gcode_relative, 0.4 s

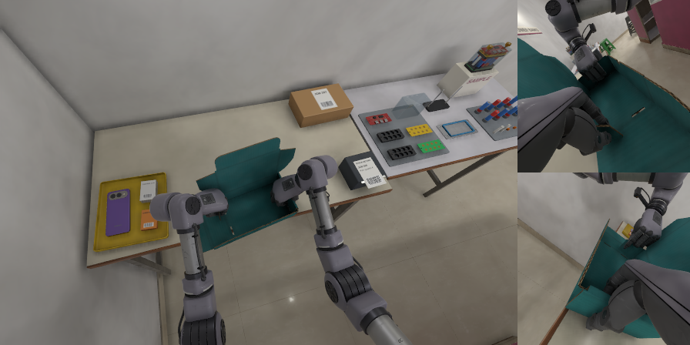R 616 -123 836, 2 -5 -100, -1 100 -5, 7, tips 19 16 127, 20 36 112, 5 41 105, -11 43 104, -28 41 57. L 624 101 857, 8 -9 -99, -20 97 -10, 0, tips 13 -38 123, 21 -48 125, 5 -46 62, -12 -43 56, -28 -40 50. Base. Camera 342 78 1634, 45 -16 -88, -24 -97 5

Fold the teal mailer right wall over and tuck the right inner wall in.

T1 G91 G1 X-1.0 Y-0.1 Z-14.0 A0.0 B0.0 C0.0 S0.0
T1 M100 (thumb) -0.5 -5.0 0.6
T1 M100 (ring) -0.1 2.5 2.0
T2 G91 G1 X0.0 Y0.0 Z0.0 A0.0 B0.0 C0.0 S0.5
